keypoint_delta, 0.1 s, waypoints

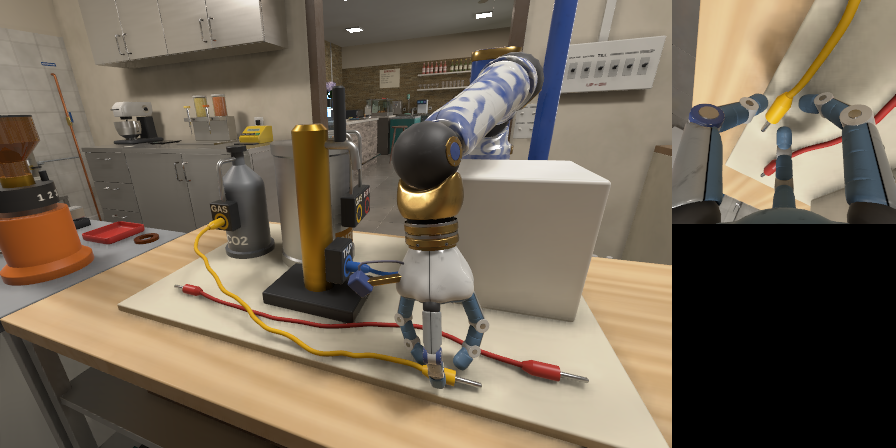R 116 298 305, 7 98 -20, 38 16 91, 37, tips 0 -27 147, 22 13 147, -23 13 147. Base. Camera 1114, -1 34 94, 100 4 0

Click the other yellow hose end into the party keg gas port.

R501505499501500504497499496t500501500i500500500m501500500 B500500500
